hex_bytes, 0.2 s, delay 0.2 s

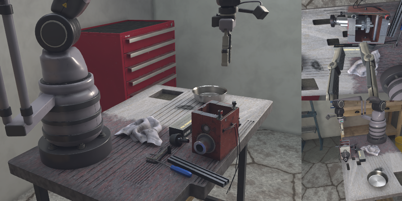R 186 193 823, -1 100 1, -39 1 -92, 25. Camera 441, -2 34 94, 100 6 0

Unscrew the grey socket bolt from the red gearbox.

82B83780A7EA7FD819BB9
